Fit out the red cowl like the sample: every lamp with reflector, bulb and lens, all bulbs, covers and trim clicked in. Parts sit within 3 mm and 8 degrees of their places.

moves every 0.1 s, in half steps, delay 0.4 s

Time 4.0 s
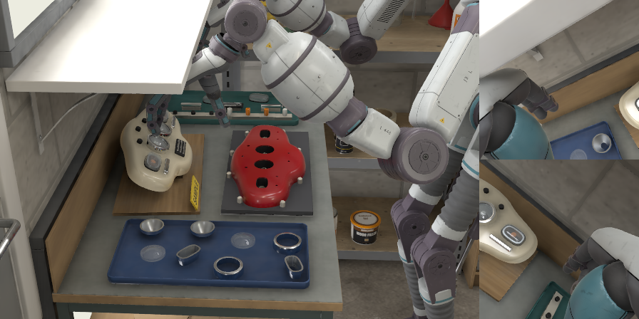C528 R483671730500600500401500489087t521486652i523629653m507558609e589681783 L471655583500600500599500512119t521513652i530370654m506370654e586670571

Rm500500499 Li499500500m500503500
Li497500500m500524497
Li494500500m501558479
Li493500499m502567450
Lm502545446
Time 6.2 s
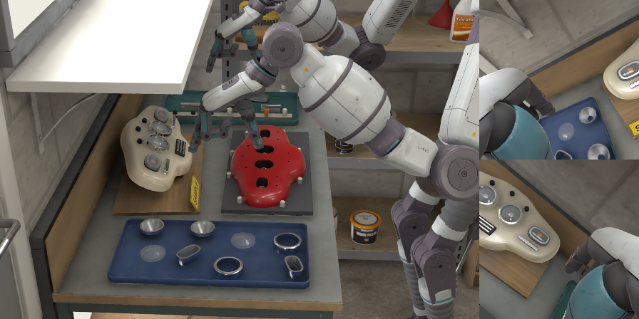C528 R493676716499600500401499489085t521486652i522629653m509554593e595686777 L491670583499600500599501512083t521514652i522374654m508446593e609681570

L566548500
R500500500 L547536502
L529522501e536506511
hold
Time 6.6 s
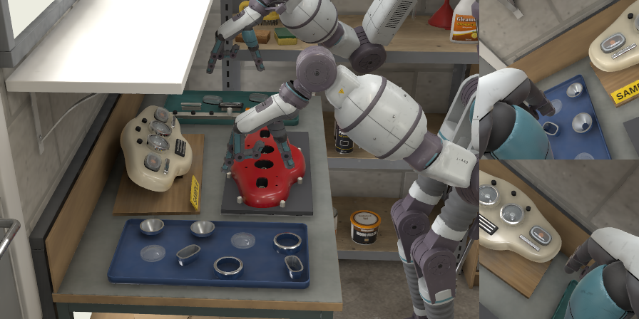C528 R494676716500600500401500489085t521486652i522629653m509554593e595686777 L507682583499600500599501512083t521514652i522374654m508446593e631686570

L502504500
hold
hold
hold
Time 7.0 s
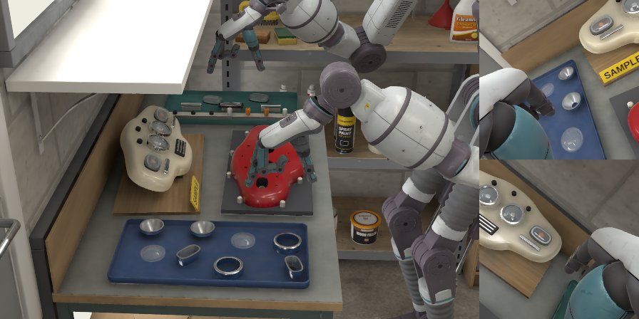C528 R494676716500600500401500489085t521486652i522629653m509554593e595686777 L518690583499600500599501512083t521514652i522374654m508446593e645688572

B501503498
B502508495
B504515490
B506521486
B508527483
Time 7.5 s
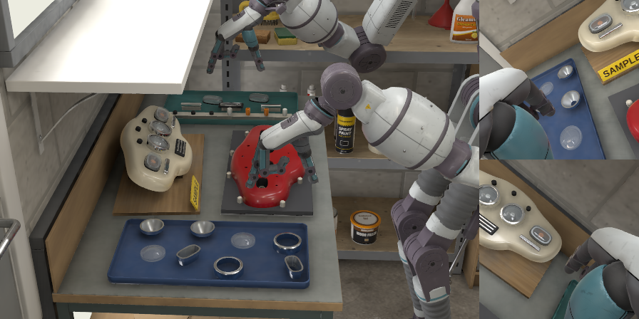C528 R494676716500600500401500489085t521486652i522629653m509554593e595686776 L519690583500600500599500512083t521514652i522374654m508446593e645688572

B509531480
B509534478
B510535477
B510536477
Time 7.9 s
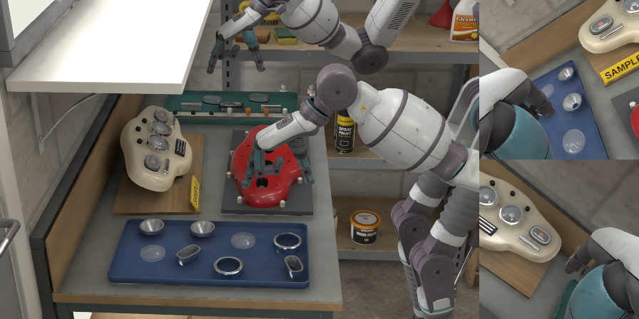C528 R494676715500600500400500491085t521486652i522629653m509554593e596686772 L515690581500600500600500509083t521514652i522374654m508446593e642688567

B510535477
B510533478
B509530480
B507526483
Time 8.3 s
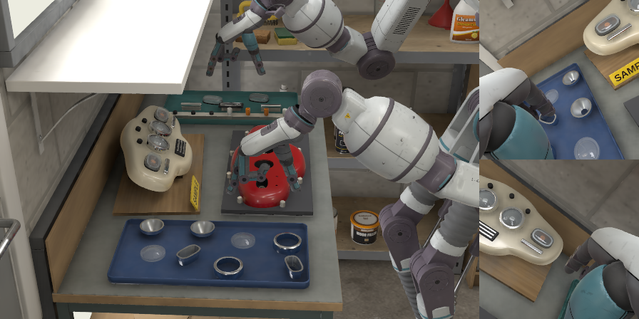C528 R494676709500600500400500497085t521486652i522629653m509554593e600686761 L507690575500600500600500503083t521514652i522374654m508446593e632688553

B505520487
B504514491
B502507495
hold
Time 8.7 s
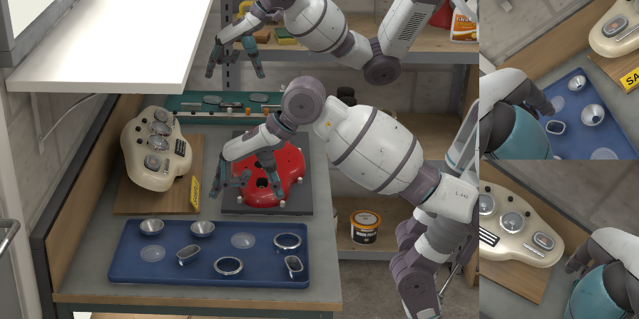C528 R493676704500600500400500504085t521486652i522629653m509554593e602686749 L498690569500600500600500497083t521514652i522374654m508446593e621688540

hold
hold
hold
hold
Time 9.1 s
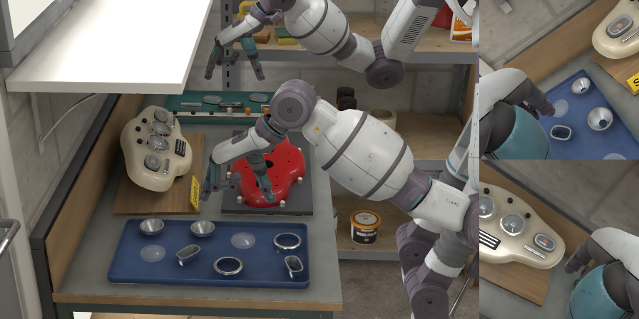C528 R493676702500600500400500507085t521486652i522629653m509554593e603686744 L494690567500600500600500494083t521514652i522374654m508446593e616688534

hold
hold
hold
hold
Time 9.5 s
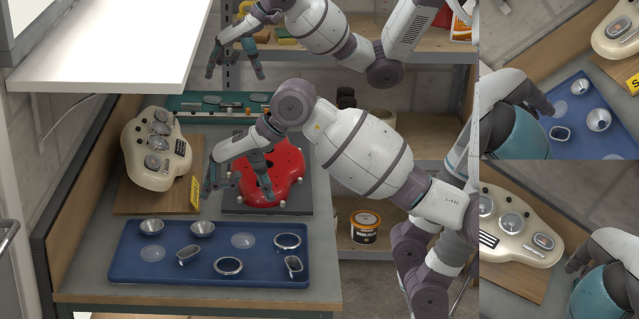C528 R493676703500600500400500507085t521486652i522629653m509554593e604686744 L494690568500600500600500494083t521514652i522374654m508446593e616688534

hold
hold
hold
hold
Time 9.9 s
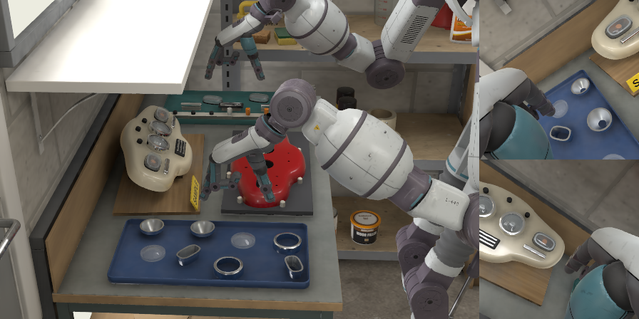C528 R493676702500600500400500507085t521486652i522629653m509554593e604686744 L494690567500600500600500494083t521514652i522374654m508446593e616688534

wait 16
R495514510500496500500t500501500i500493502 L511508493500506500500t500499500i499501500
R489530521500492500500t500504501i500488502 L523516481500512500500t500496501i499505500
R482552537500488500500t500507501i500487501 L538528468500520500500t500493501i500507500
R477566549500484500500t500509501i500488500 L549538461500528500500t500491501i500507499
R472578558500480500500t500510500i500490500 L555548456500532500500t500490501i500506499
R468576564500478502500t500511500i500490500 L555552458502532500500t500490500i500507499
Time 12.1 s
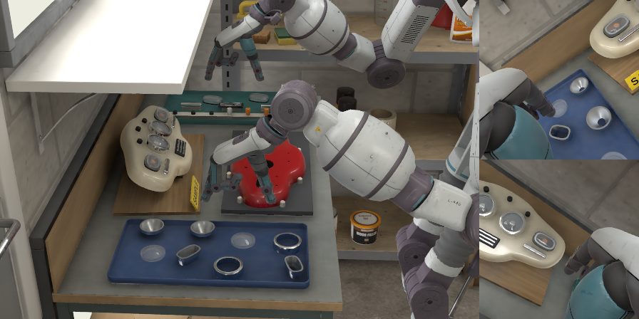C528 R492678704500600500400500505082t522487652i522625654m509554593e604686744 L495691566500600500600500491081t522513652i521377655m508446593e617687533

R463570570500478502500t500511500i500490494 L549556461502532500500t500489500i500508500
R461564576498480500500t500511500i501490488 L544556465500530498500t500489500i500510500e555466464
R459558579498480500500t500509498i502491484 L532546472500524498500t500490500i500505500
R459556581500478502500t501510491i503491487 L521532483500516500500t500491500i500504500
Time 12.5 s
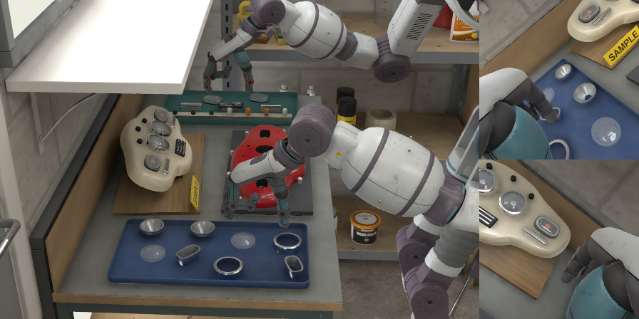C528 R487692714501600500400501492063t522499653i522609654m509554593e610684751 L505700558500600500596500471065t522502654i521387655m508446593e632682523

R461558576500480502500t502511484i502491493 L511514491t500497500i500503500
R465556568500482502500t502510483i502491498 Lt500497500
R475546550500486502500t501509489i501494500 Lt500494500i501508500m500500499
R482530535500492502500t500509495i500495500 Lt499500500i500501500m500501500
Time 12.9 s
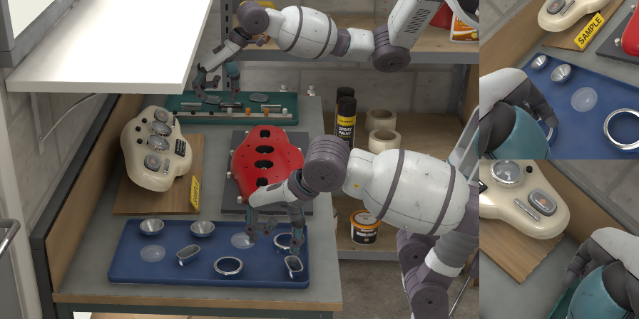C528 R478706732501600500403501475039t522514650i524593638m509554593e610678761 L514711552500600500588500452045t522487653i521397655m508446593e645674515

R491516515500496500500t500509499i500495500 Lt500501500m500500501
Lt500502500m500500501
Rt500502500
Rt500501500 Li500499500
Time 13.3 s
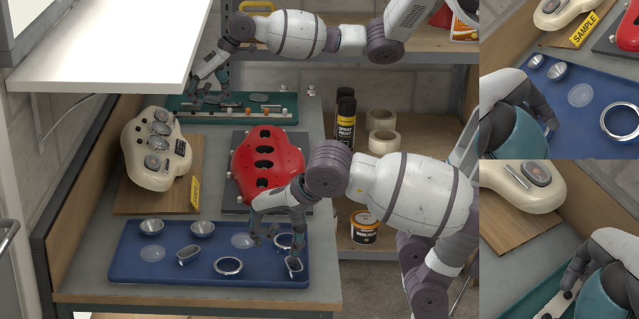C528 R472715742500600500406500465023t524526634i526584636m509554593e608675764 L514711551500600500588500452038t522483653i522403655m508446593e645674514

Rt500502500
R502500502t500500499
R508498507500494502500t500502499i500497499m500500499
R513496511502490502500i500500499m499500500
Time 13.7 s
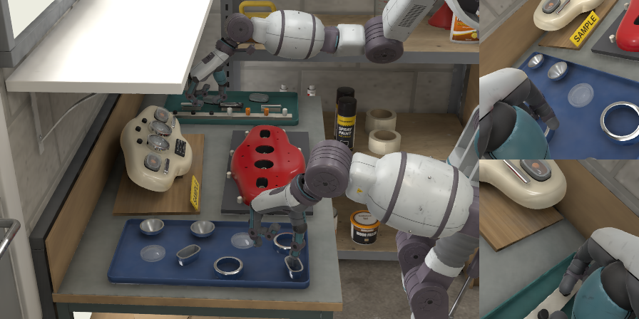C528 R472717743500600500407500464014t524533634i526580636m509554593e607674765 L514711551500600500588500452041t521484654i521401655m508446593e645674514

R517498511502488500500i500499499m500500499 L500500500
R515502511500490500500t500502500i500501500m500500501
hold
R502500502500498500500
hold
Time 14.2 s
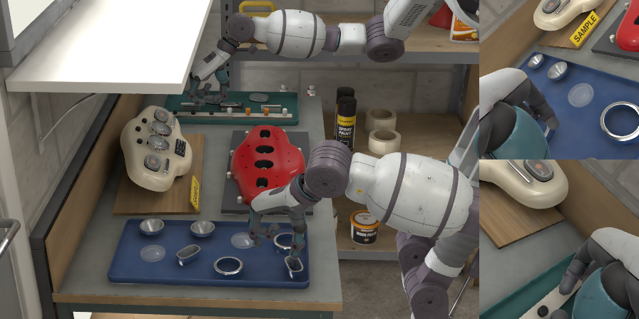C528 R473716744499600500408500461011t524535633i526578635m508554593e608674766 L514711551500600500588500452041t522484653i521400655m508446593e645674514

R500500500
hold
hold
R498508494
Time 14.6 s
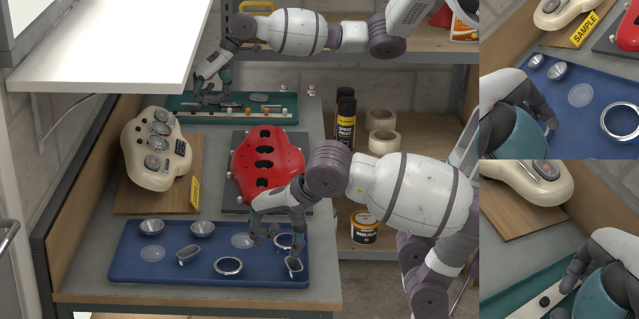C528 R475716746499600501410500456010t524537633i526579635m508554593e609672768 L514711551500600500588500452041t522484653i521400655m508446593e645674514

R497520482498500500500
R497532480
R499534488
R500526496
hold
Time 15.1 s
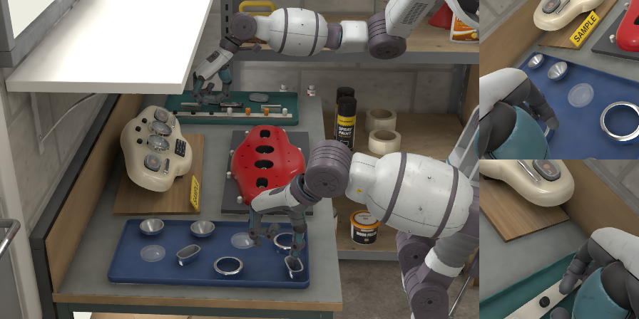C528 R475717746499600501410500456010t524537633i526579635m508554593e609673768 L514711551500600500588500452041t522484653i521400655m508446593e645674514

hold
hold
hold
R500502500
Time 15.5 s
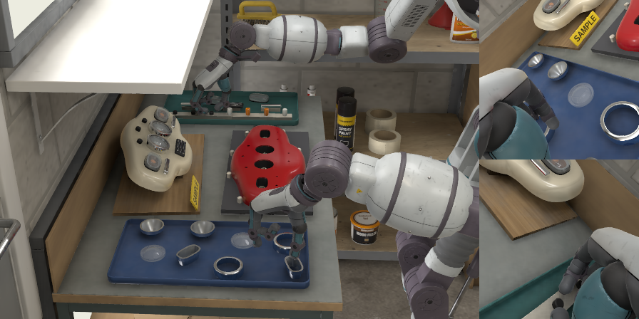C528 R475723743499600500410499457010t524537633i526579635m508554593e609675765 L514711551500600500588500452041t522484653i521400655m508446593e645674514

R500504500
hold
hold
hold
R500502500
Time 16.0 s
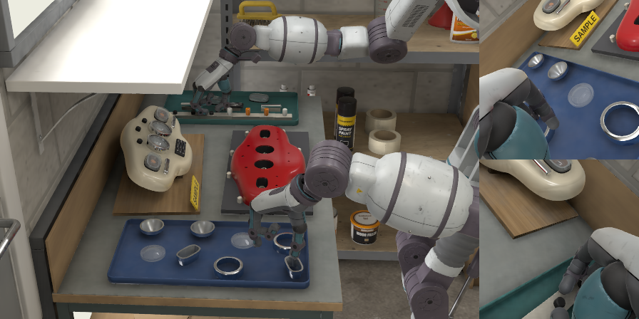C528 R475724743499600500410499456010t524537633i526579635m508554593e609675765 L514711551500600500588500452041t522484653i521400655m508446593e645674514

R500504500
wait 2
R498502500t500501500i500499500
Rt500504501i500496501
Rt500504500
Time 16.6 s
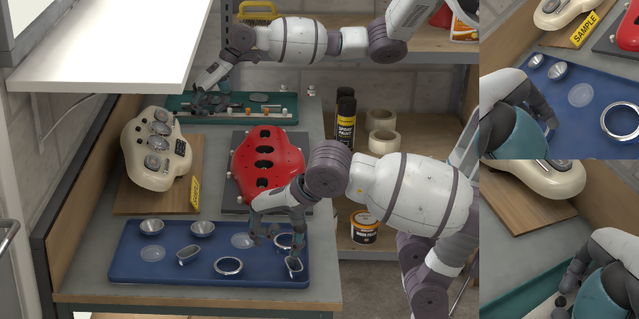C528 R475724743499600500410499456010t524537633i526579635m508554593e609675765 L514711551500600500588500452041t522484653i521400655m508446593e645674514

Rt500504500i501496501
Rt500503500i501495500
hold
Rt500503500i500495500
Rt500500499i500499500m500500499
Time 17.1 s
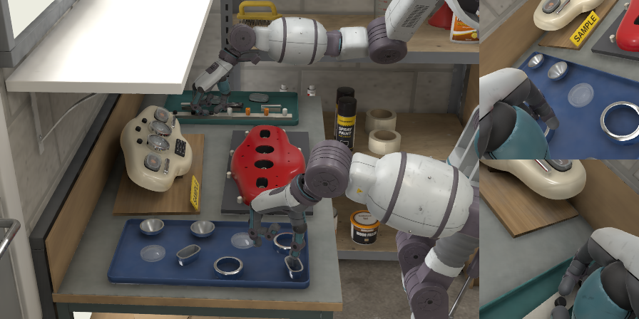C528 R474724743499600500410499456005t524540633i526576635m508554593e609675765 L514711551500600500588500452041t522484653i521400655m508446593e645674514

Rt500502498i500499499m500499496
R500502500
R500498500t500504499i500497499m500500496
R500492500m500500496e498502496
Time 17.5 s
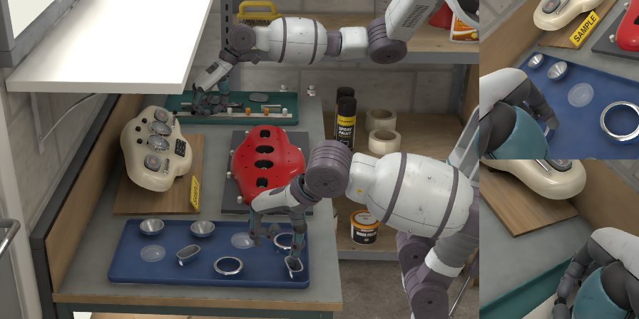C528 R474724743499600500410499456001t524542634i527572635m508554593e609675765 L514711551500600500588500452041t522484653i521400655m508446593e645674515

R500486500m500500496
R500480500m500500496
R500478500i501496499m500500496
R500476502m500500497
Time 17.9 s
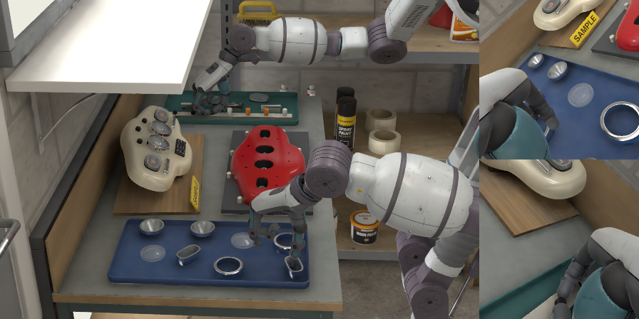C528 R475724743499600500410499456000t524543633i527572635m508554589e609675765 L514711551500600500588500452041t522484653i521400655m508446593e645674514

R500482502t501504499m500501497
R498486500
hold
R500496500
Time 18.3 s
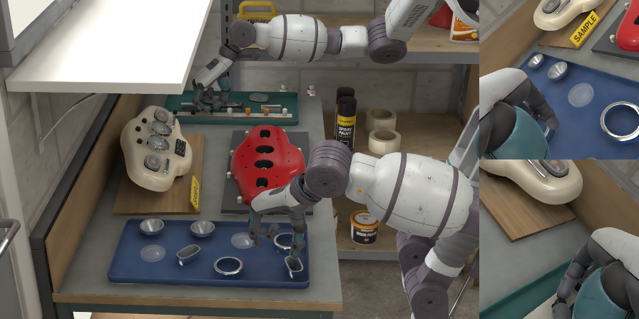C528 R475720743499600500410499456000t524543633i527571635m509554583e609674765 L514711551500600500588500452041t522484653i521400655m508446593e645674515

hold
hold
R507492482
R514482463
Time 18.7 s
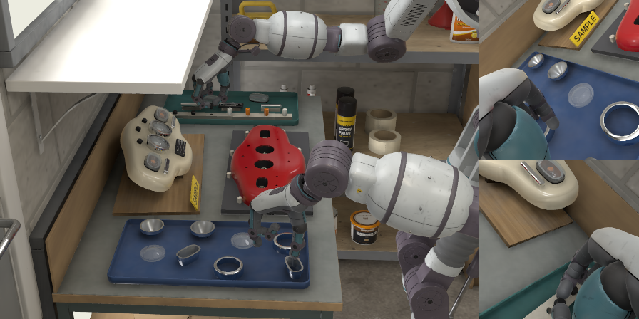C528 R474718743499600500410499456000t524543634i527571636m509555581e609674766 L514711551500600500588500452041t522484653i521400655m508446593e645674515

R524468435
R532458416
R534456404
R533456400e504522472
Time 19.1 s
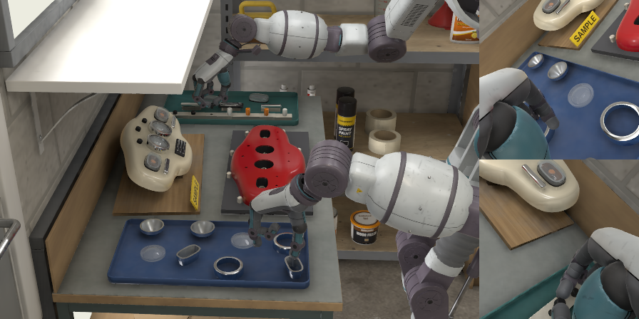C528 R475716740499600500410499456000t524543634i527571636m509555581e609674766 L514711551500600500588500452041t522484653i521400655m508446593e645674515

R529460396e496524464
R525468393e491524459
R517474389e481524455
R511482389e475528448
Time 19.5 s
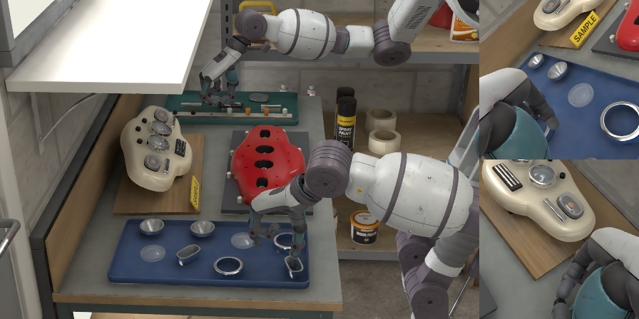C528 R482708723499600500410499457000t524543634i527571636m509555581e612676764 L514711551500600500588500452041t522484654i521400655m508446593e645674515

R506486386498498500500e472528440
R502490384e470528436
R502496384
R500502384500500500500
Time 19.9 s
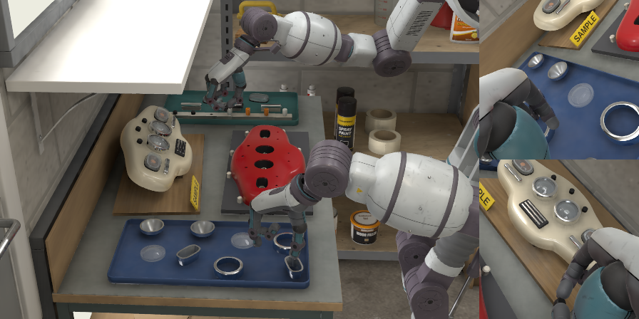C528 R487702700499600500410499457000t524543634i527571636m509555581e610681755 L514711551500600500588500452041t522484653i521400655m508446593e645673515

R498504386500500502500
R498508386
R497512390
R497514398
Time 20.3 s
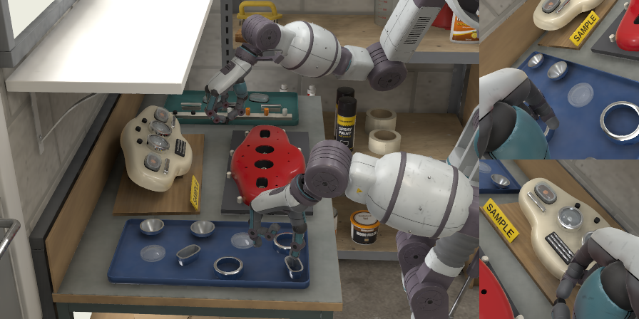C528 R487700676499600499410499456000t524543634i527571636m509555581e604687742 L514711551500600499588500452041t522484653i521400655m508446593e645674515

R497518424
R499518454
R499512482
R500504496
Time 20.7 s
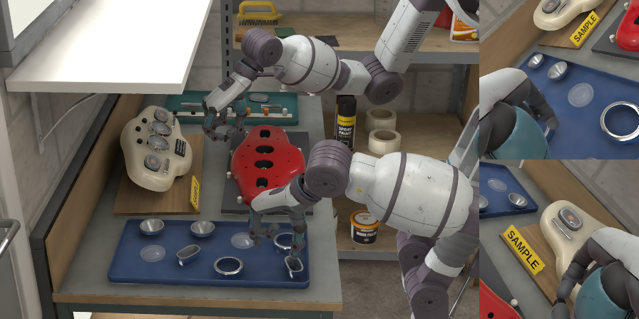C528 R486702653499600500410498456000t524543634i527571636m509555581e597691726 L514711551500600499588500452041t522484653i521400655m508446593e645674515

R500500502
hold
hold
hold
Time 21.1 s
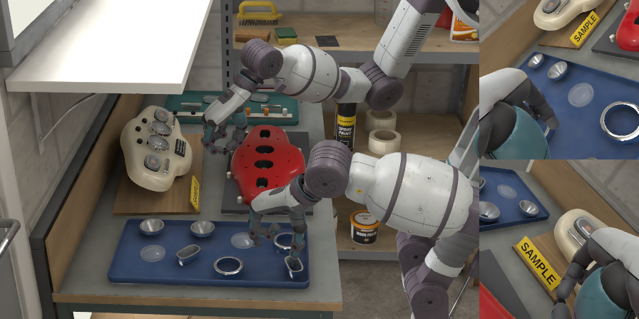C528 R486705644498600500410498456000t524543634i527571636m509555581e596693718 L514711551500600500588500452041t522484653i521400655m508446593e645674514

R518496501
R538496501
R558510500500500502500
R564528500498500502500
R548536499
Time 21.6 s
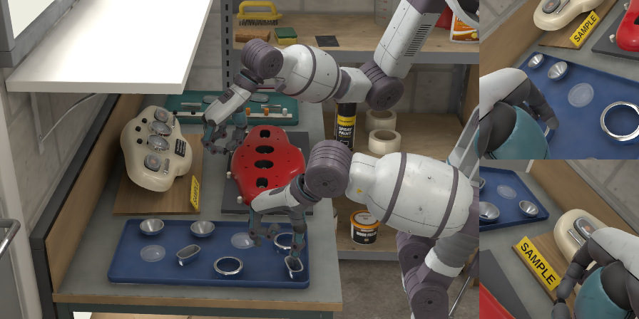C528 R486705644498600499410498456000t524543634i527571636m509555581e596693719 L514711551500600500588500452041t522484653i521400655m508446593e645674515

R524534500
R508522501
hold
R500500500
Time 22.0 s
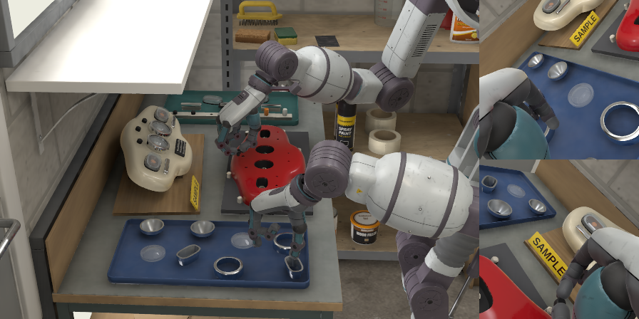C528 R498708644497600498410497456000t524543634i527571636m509555581e608695722 L514711551500600500588500452041t522484653i521400655m508446593e645674515

R500500500
R500502500
R498506500
R498512498
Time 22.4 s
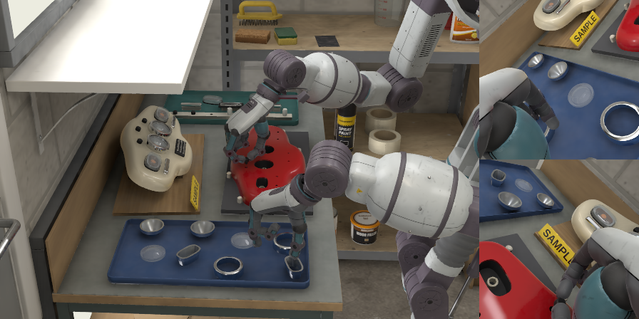C528 R500712644497600498410497456000t524543634i527571636m509555581e610696722 L514711551500600500588500452041t522484653i521400655m508446593e645674515

R500512498502500500500
R500508500
R500508502
R500510502
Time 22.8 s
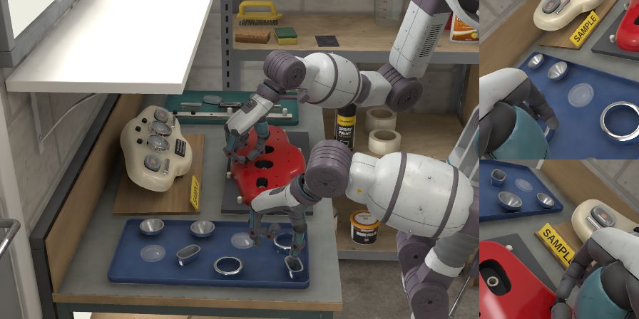C528 R500712644497600498410497456000t524543634i527571636m509555581e610696722 L514711551500600500588500452041t522484653i521400655m508446593e645674515

hold
hold
hold
Rt500502499i500498499
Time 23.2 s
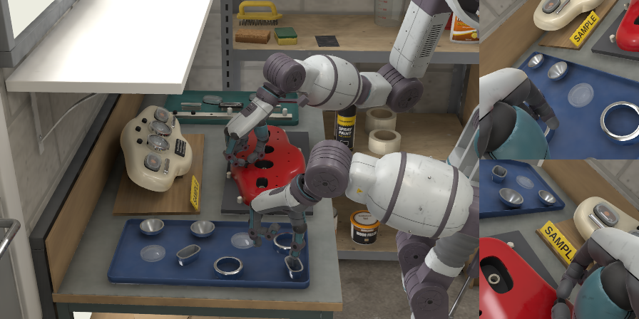C528 R499714644497600499410497456000t524543634i527571636m509555581e611696722 L514711551500600500588500452041t522484653i521400655m508446593e645674515

Rt501500500i500499500
Rt500499500i500501500
Rt500499500
Rt500499500i500501500
Rt500499500i500502500
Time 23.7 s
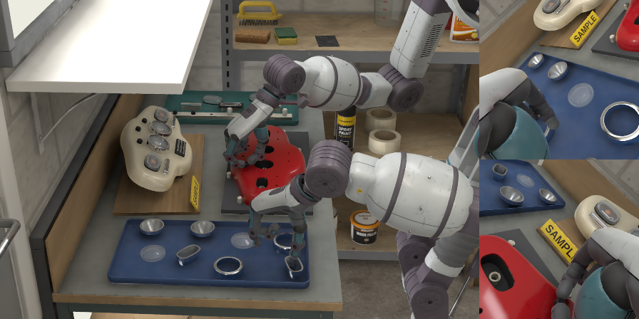C528 R499715644497600499410497456000t524543634i527571636m509555581e611696722 L514711551500600500588500452041t522484653i521400655m508446593e645674515

Rt500496500i500504500
Rt500497500m500500501
Rt500499500i499503500m500499506
Rm500500508
